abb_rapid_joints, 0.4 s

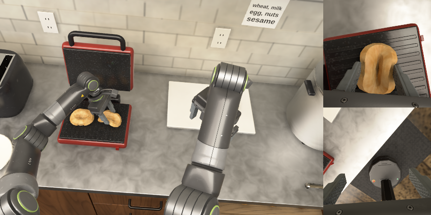R joints 119 -7 6 26 -116 32, 609 76 466, 0 0 -100, 0 -100 0, 110. L joints 26 54 74 -111 97 -63, 546 499 97, 17 -29 -94, -87 -50 0, 55. Torso joints 821. Camera 197 -105 1137, 43 39 -81, 74 -67 8
T_ROB_R: MoveAbsJ [119.1,-6.6,6.2,26.4,-116.1,32.3], vmax, fine, tool0;
T_ROB_R: g_MoveTo 110.0;
T_ROB_L: MoveAbsJ [26.3,53.7,73.7,-111.4,96.7,-63.3], vmax, fine, tool0;
T_ROB_L: g_MoveTo 55.1;
Set_torso [820.8];

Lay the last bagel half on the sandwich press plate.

T_ROB_R: MoveAbsJ [119.2,-6.6,6.0,26.4,-116.0,32.2], vmax, fine, tool0;
T_ROB_L: MoveAbsJ [26.7,54.3,74.2,-110.8,97.4,-62.7], vmax, fine, tool0;
T_ROB_L: g_MoveTo 74.9;
